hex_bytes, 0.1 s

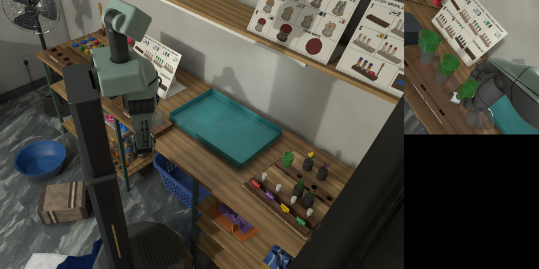R -275 1255 1643, 1 100 0, 41 0 91, 51, tips 19 21 148, 31 91 150, 8 92 150, -14 52 67. Base. Camera 1400, 2 68 74, 100 -3 0

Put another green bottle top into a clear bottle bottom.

800800800800800800AEA8007B380D80082680D80082680D800800800800800800
